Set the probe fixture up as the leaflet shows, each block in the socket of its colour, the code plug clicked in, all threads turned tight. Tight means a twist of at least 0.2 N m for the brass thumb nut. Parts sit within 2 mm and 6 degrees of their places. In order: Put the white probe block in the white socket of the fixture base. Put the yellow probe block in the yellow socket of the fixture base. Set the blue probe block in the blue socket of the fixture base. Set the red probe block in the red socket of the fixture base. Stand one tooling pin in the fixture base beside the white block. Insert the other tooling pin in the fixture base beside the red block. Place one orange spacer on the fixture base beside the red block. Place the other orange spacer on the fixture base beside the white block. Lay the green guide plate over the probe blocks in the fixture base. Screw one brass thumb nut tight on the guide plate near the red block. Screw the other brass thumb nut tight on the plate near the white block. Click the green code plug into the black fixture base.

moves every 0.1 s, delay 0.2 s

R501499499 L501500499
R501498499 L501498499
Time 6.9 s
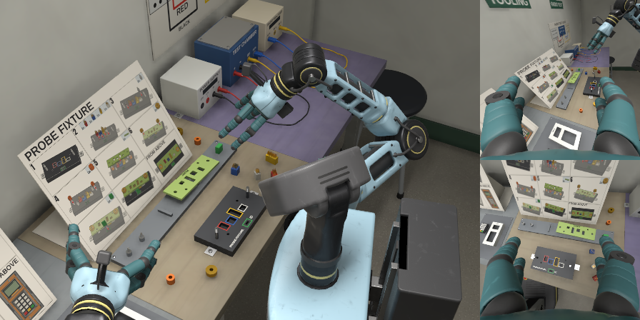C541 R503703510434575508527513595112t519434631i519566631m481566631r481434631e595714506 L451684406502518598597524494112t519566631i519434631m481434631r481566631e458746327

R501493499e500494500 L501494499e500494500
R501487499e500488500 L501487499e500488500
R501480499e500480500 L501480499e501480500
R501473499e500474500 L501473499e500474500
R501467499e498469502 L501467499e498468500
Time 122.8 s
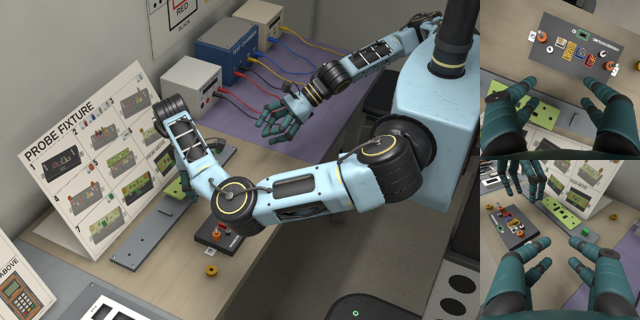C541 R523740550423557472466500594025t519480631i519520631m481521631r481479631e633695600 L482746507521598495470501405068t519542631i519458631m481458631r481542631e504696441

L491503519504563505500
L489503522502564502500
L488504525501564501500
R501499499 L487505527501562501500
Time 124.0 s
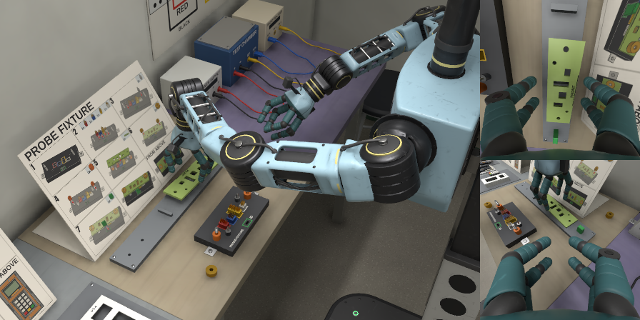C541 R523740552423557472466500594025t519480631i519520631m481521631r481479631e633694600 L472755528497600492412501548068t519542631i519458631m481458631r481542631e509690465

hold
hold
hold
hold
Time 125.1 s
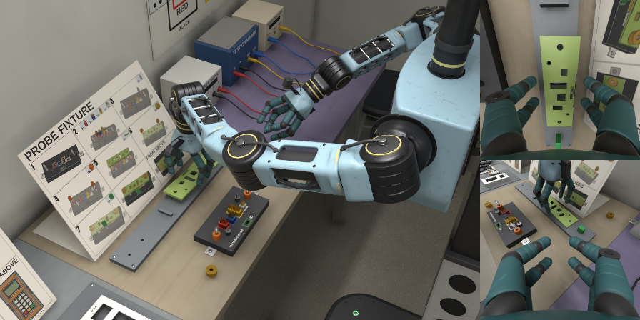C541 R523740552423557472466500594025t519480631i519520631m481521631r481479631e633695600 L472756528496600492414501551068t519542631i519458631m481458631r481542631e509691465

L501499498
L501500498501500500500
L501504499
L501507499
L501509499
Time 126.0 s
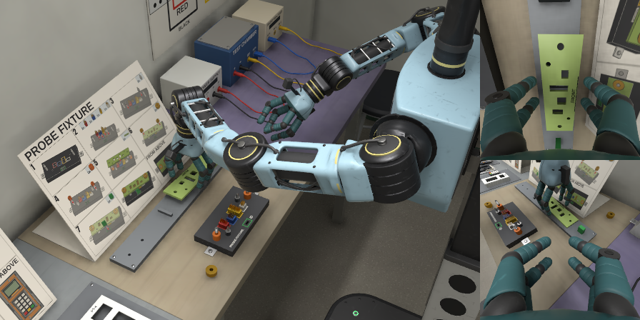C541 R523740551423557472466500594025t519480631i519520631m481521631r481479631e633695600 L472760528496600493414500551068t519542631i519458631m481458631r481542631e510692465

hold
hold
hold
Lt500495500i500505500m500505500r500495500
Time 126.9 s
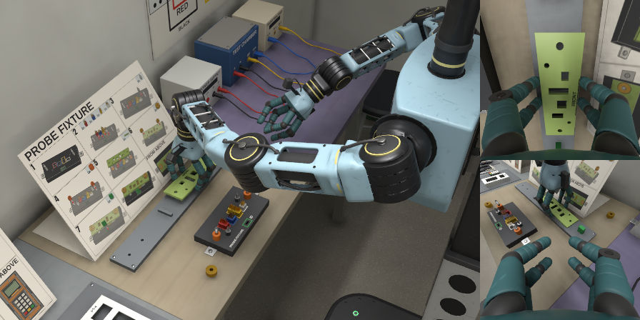C541 R523740551423557472466500594025t519480631i519520631m481521631r481479631e633695600 L472761528496600493414500551053t519534631i519465631m481465631r481535631e510693465

L500499499t500470490i500544481m500544481r500456481
L501493499500497500500
L501486499501492500500t500472491
L503479496501482500500r500458482e493492493
L505475494501472499500e492490489
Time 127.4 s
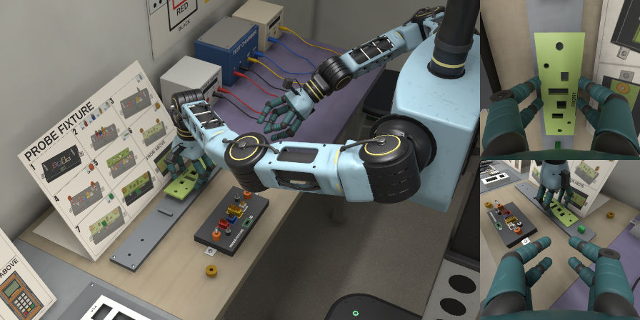C541 R523740551423557472466500594025t519480631i519520631m481521631r481479631e633695600 L472760528496600493413500549049t519532630i519467631m481467631r481532631e510692465

L509474490502461499500
L512474486502453499500
L515478482502446500500
L518482479502441500500
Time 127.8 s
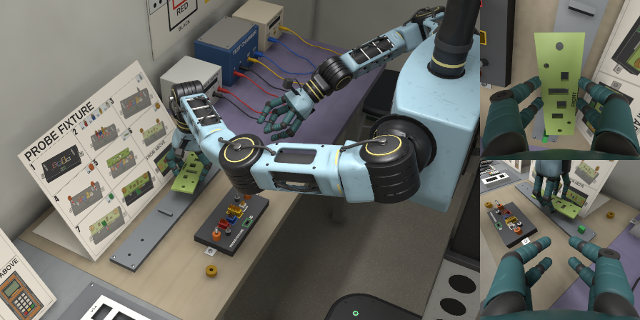C541 R523740551423557472466500594025t519480631i519520631m481521631r481479631e633695600 L473753526499600494402500520049t519532630i519467631m481467631r481533631e507690462

L519486478502439500500
L520490477502438500500
L520492478502438501500
L520494478502438501500
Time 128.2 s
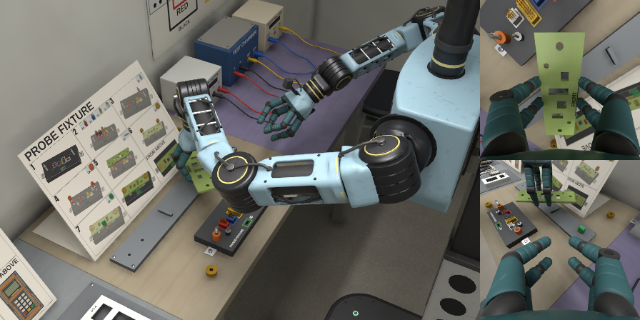C541 R523740551423557472466500594025t519480631i519520631m481521631r481479631e633695600 L479747520501600497410499457049t519532630i519467631m481467631r481533631e504693451

L520496478501437501500
L520497478501437501500e504512474
L521497478500437501500
L521498478500438500500
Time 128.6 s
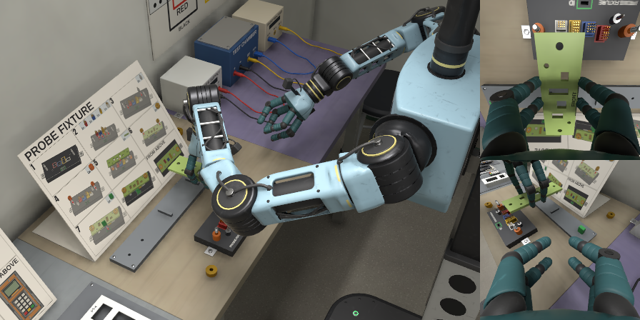C541 R523740551423557472466500594025t519480631i519520631m481521631r481479631e633695600 L485746513501600500459500409049t519532630i519467631m481467631r481532631e505697441

L522498477500438500500
L523499476500439499500
L522500476500443500500
L522502477500447500500e507509478
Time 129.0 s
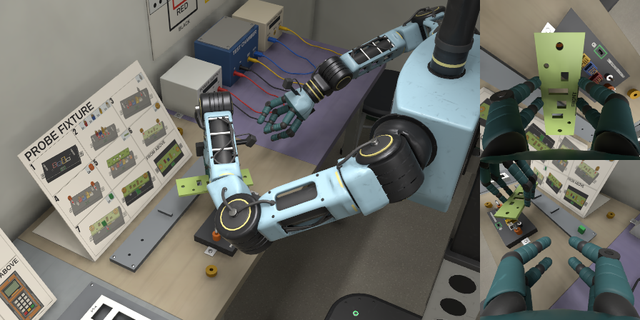C541 R523740551423557472466500594025t519480631i519520631m481521631r481479631e633695600 L492745507500600500527500404049t519532630i519467631m481467631r481532631e506702433

L520506479500454499500e504503478
L518510482500461499500e504502481
L513513487500473499500
L508515492500483499500
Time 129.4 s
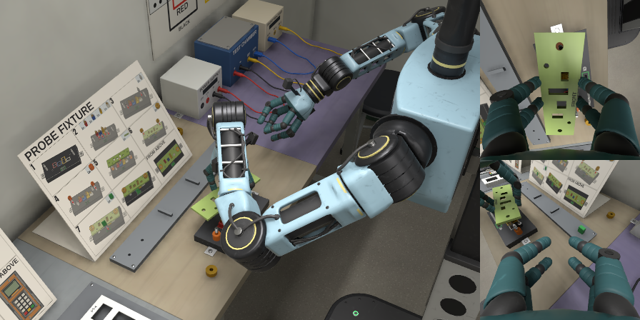C541 R523740551423557472466500594025t519480631i519520631m481521631r481479631e633695600 L498746499500600501575501434049t519532630i519467631m481467631r481532631e509705425

L504512496
L502507498
hold
hold
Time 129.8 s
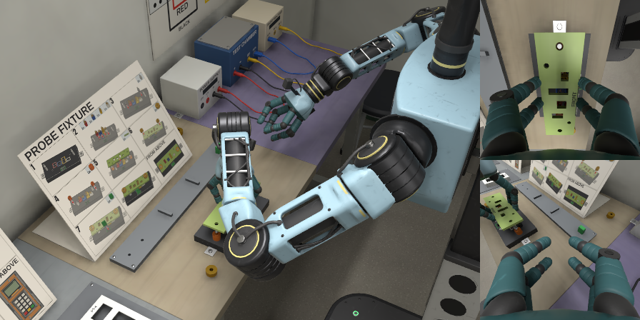C541 R523740551423557472466500594025t519480631i519520631m481521631r481479631e633695600 L501751497500600500587500450049t519532630i519467631m481467631r481532631e510706422

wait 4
L500499500
hold
hold
hold
L501501499499500501500
L501503499499501502500
L501505499
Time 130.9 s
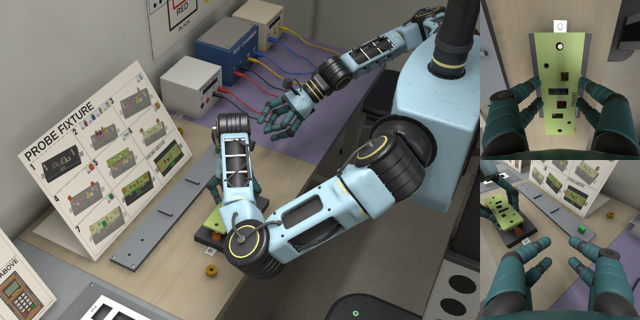C541 R523740551423557472466500594025t519480631i519520631m481521631r481479631e633695600 L500751497500600500587500451049t519532630i519467631m481467631r481532631e510707422

L501506499
L501506499
L501506499
L501506499
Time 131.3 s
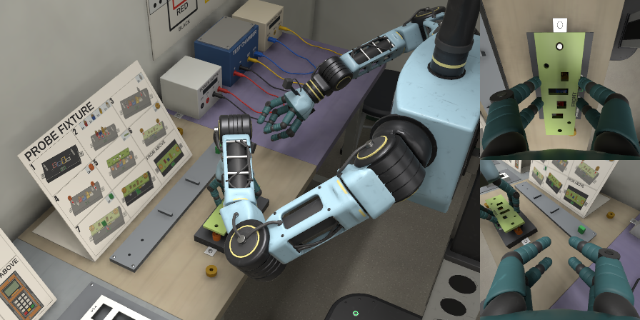C541 R523740551423557472466500594025t519480631i519520631m481521631r481479631e633695600 L500753497499600500587501450049t519532630i519467631m481467631r481532631e511707422

L501506499
L501505499
L501504499
L501504499
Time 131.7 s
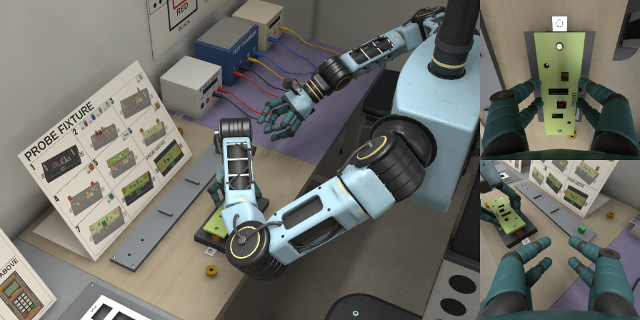C541 R523740551423557472466500594025t519480631i519520631m481521631r481479631e633695600 L500755497499600499587501450049t519532630i519467631m481467631r481532631e511708422

hold
L500502499
hold
hold
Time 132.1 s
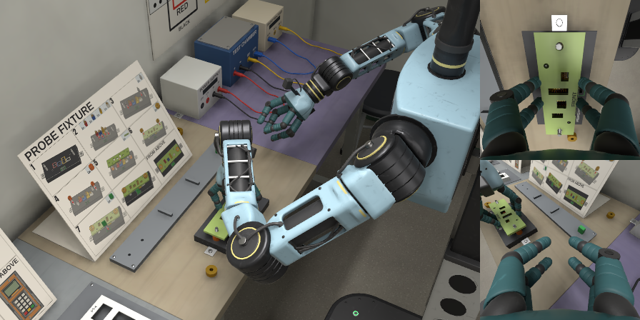C541 R523740551423557472466500594025t519480631i519520631m481521631r481479631e633695600 L501756497499600500587501450049t519532630i519467631m481467631r481532631e511708421

hold
L501499500
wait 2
L501499500
hold
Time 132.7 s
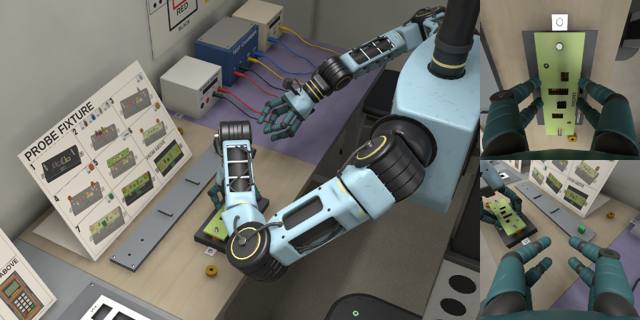C541 R523740551423557472466500594025t519480631i519520631m481521631r481479631e633695600 L500757497499600500587501450049t519532630i519467631m481467631r481532631e512708421

L501499500
L501500500
hold
L501501500
L501502500
L501503500
hold
Lt500473492m500543480
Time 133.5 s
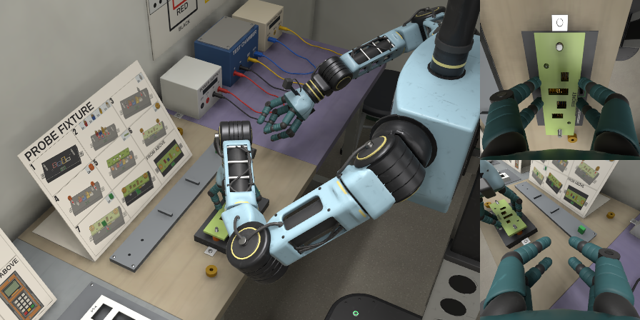C541 R523740551423557472466500594025t519480631i519520631m481521631r481479631e633695600 L500757497499600500587501450049t519532630i519467631m481467631r481532631e512708422

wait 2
Lt500486497i500524494m500524494r500477494
Lt500499500i500499500m500499500r500499500
Lt500502500i500498500m500498500r500502500
Lt500504500i500496500m500496500r500504500
Lt500506500i500495500m500495500r500506500
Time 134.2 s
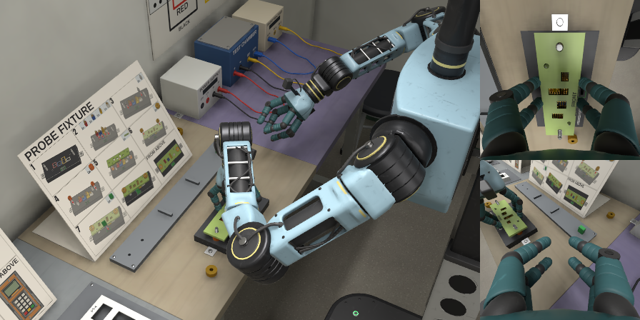C541 R523740551423557472466500594025t519480631i519520631m481521631r481479631e633695600 L501758497499600500587501450053t519534630i519465631m481465631r481534631e512709422

Lt500507500i500494500m500494500r500506500
Lt500504501i500497500m500496500r500504500
Lm500499500
hold
